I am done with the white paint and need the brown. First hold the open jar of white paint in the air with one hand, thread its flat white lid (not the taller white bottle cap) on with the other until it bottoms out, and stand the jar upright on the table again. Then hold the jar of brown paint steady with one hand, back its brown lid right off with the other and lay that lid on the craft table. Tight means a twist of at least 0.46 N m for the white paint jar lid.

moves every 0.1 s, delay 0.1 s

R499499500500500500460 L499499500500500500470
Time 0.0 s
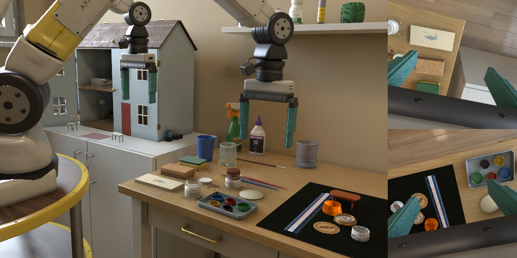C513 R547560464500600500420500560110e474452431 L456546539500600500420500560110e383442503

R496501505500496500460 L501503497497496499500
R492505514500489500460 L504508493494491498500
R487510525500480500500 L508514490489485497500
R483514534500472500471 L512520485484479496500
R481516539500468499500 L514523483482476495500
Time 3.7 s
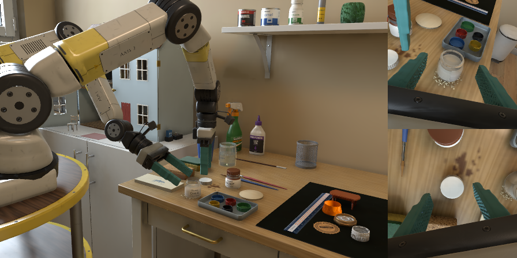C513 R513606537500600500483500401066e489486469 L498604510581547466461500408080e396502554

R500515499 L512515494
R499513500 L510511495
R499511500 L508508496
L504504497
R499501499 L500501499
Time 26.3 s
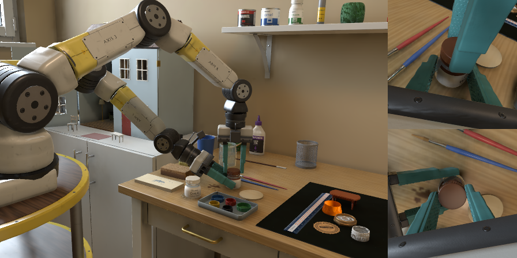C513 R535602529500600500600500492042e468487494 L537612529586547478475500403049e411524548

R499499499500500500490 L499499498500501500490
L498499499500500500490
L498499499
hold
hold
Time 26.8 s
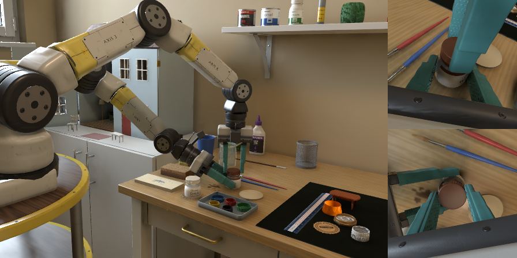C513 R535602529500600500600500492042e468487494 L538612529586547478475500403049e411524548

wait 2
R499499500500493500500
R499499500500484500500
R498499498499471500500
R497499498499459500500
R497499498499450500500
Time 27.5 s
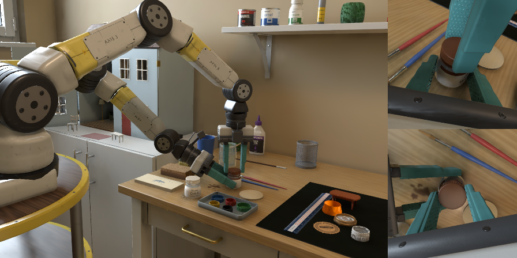C513 R536602530501600500598499521042e470486492 L538612529586546480477500403049e411524548

R498499498499447501500
R498499498500447501500
R499499499500448500500
R499499499500448500500
R499499500500448501500
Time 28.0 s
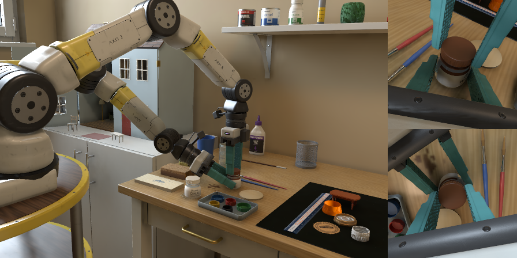C513 R535602529500600500535500594042e476484485 L537612529586547478475500403049e411524548

R499499500500448500500
R499499500500448500500
R499499500500448500500
R499499500500448501500
R499499500500448501500
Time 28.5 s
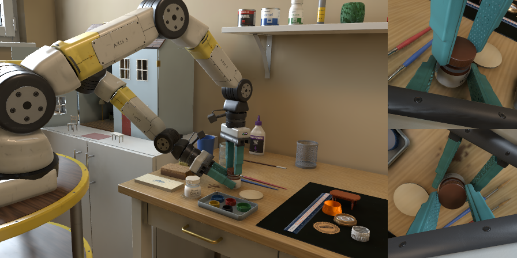C513 R535602529500600500440500580042e482485478 L538612529586547478475500403049e410524548

R499499500500448500500
R498499500500448500500
R498499500499448500500
R499499500499448500500
R499499500500448500500
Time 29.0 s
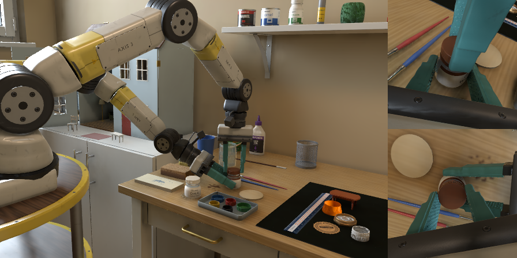C513 R535602529500600499400500492042e487486472 L537612529586547478475499403049e410525548

R499499500500448500500
R498499500499448500500
R498499500499448500500
R499499500500448500500
R499499499500450500500
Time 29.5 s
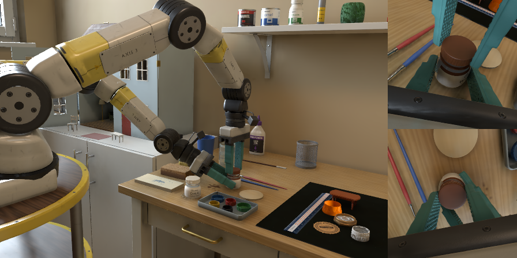C513 R535601529501600500453500412042e492489466 L537612529586546478475499403049e410525548

R499499500499455500500
R498499500499464500500
R498499500500473500500
R498497500500485500500
R499495500500495500500
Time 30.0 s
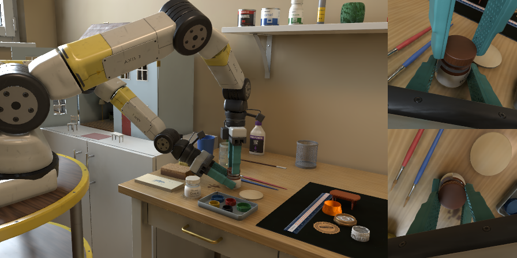C513 R535601529501600499520499402042e495491463 L538612529586547478475500403049e411524548

R499492500
R498490499
R498489499
R499489500
R499493500
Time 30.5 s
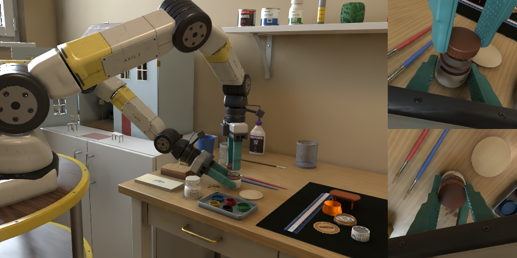C513 R535597529501600499522499402042e494488462 L538612529586547478475500403049e411524548

hold
hold
L498499499500500500521
hold
hold
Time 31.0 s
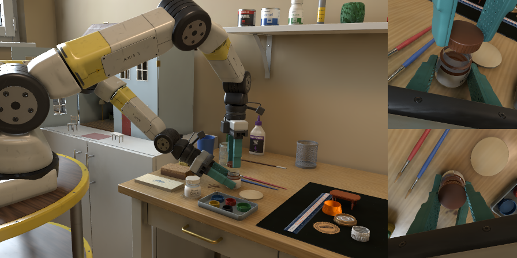C513 R535596529500600499522499402042e494488462 L538612529586547478475500403049e411524548

hold
hold
hold
L498497499
L493489500
L488480502
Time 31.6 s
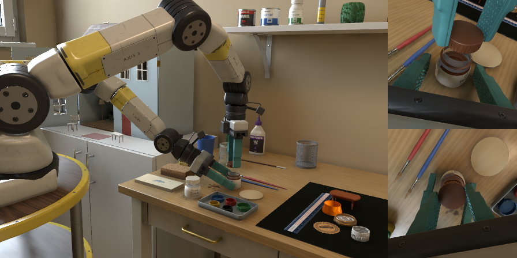C513 R535596529500600499522499402042e494488462 L537611529585547478475500403070e410523549

L483473504
R497499501 L479470505
R489499506 L474471510
R480499512 L470473514
R472502518 L465476519
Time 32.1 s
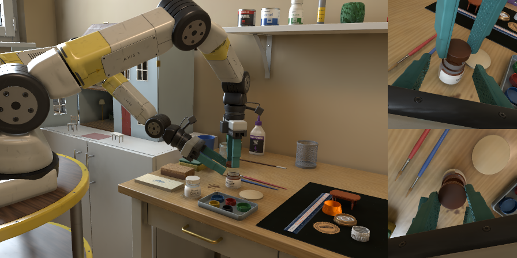C513 R532596531500600499522499402042e492487464 L526597533586547478475500403070e398507554

R469508519 L462478522
R477519514 L462480523
R487528507 L464482522
R494531502 L472487516
R498527501 L481491510
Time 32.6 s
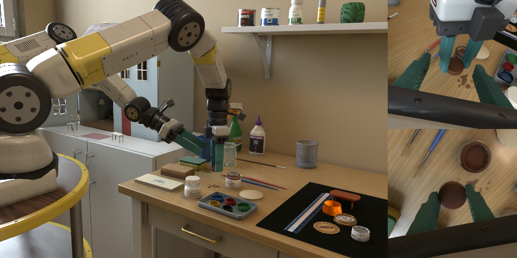C513 R521606538500600499522499402042e491492471 L507586546586547478475500403070e381495558

R500519500 L491495505
R499511499
R499505499
hold
hold
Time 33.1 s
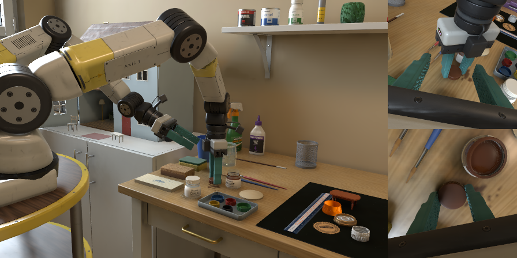C513 R521614539501600500522499402042e492495472 L504584548586547478475500403070e379493558

L499499499
R499500499500500500518
hold
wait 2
R499497500
R499489500
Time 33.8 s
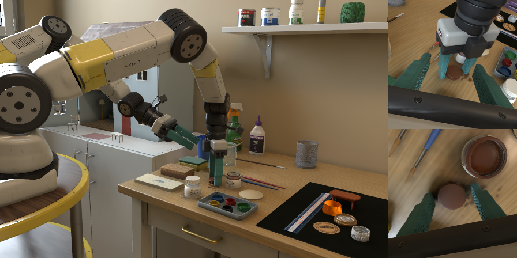C513 R521614538500600499522499402060e492495472 L504584548586547478475500403070e379493558

R499480500
R500469499e498488493
R500462499
R499459499
R499462499
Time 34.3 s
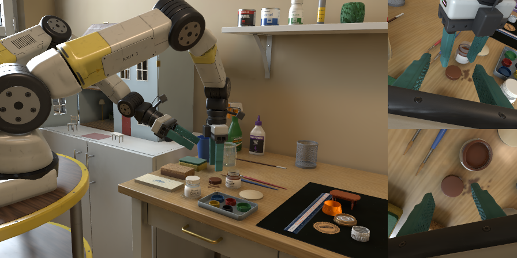C513 R521597539501600500522500402060e490486468 L504584548586547478475500403070e379493558

R499470499
R499480499
R500490500
R499497500
hold
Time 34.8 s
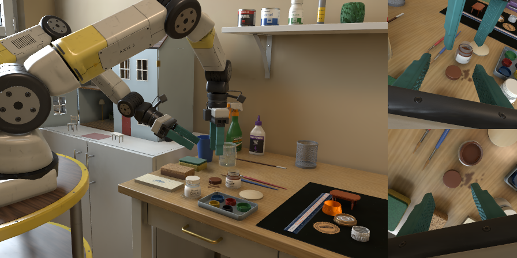C513 R521588539500600499522499402060e488481466 L504584548586547478475500403070e379493558

R499499499
hold
hold
hold
R500499499
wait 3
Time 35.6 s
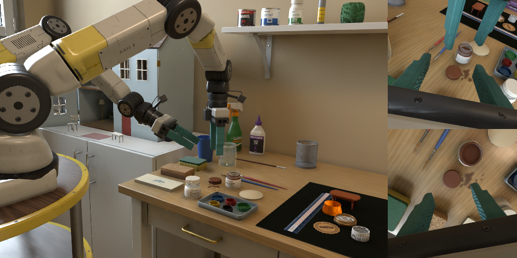C513 R521588538500600499522499402060e488481466 L504584548586547478475500403070e379493558

R499499499
hold
hold
hold
hold
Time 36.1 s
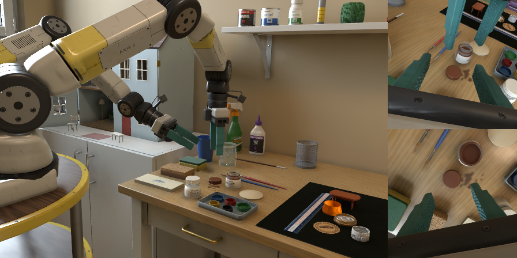C513 R521588538500600499522499402060e488481466 L504584548586547478475500403070e379493558

hold
hold
hold
hold
hold
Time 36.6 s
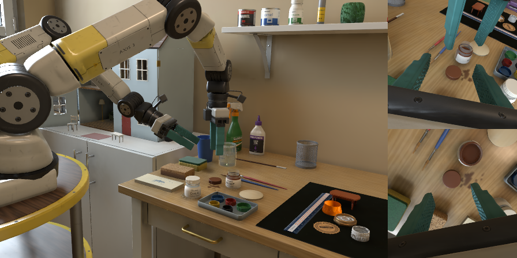C513 R521588538500600499522499402060e488481466 L504584548586547478475500403070e379493558

done
